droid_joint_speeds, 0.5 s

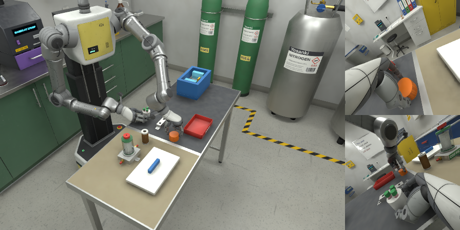R joints -12 7 -19 104 -155 23 -129, 499 4 29, 38 82 -42, 91 -42 0, 41, tips 14 20 134, 26 77 136, 7 77 135, -11 47 60. L joints 86 4 -116 37 -102 56 -84, 751 -21 35, 0 0 -100, -87 -50 0, 34, tips 13 -14 134, 17 -82 136, 6 -47 80, -11 -43 71. Torso joints 753. Base. Camera 1392 -816 937, -51 62 -60, 77 64 0

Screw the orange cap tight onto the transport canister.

[0.00, 0.00, 0.00, 0.00, 0.00, 0.00, 0.00, 0.75, 0.000, 0.000, 0.000, 0.000, 0.000, 0.000, -0.002, 0.000, 0.002, 0.000, 0.000, 0.000, 0.08, 0.03, 0.02, 0.07, 0.04, 0.11, 0.08, 0.84, 0.004, -0.067, -0.016, 0.008, 0.062, -0.021, 0.000, 0.001, -0.007, 0.000, 0.000, -0.005, 0.000, 0.000, 0.000, 0.000]
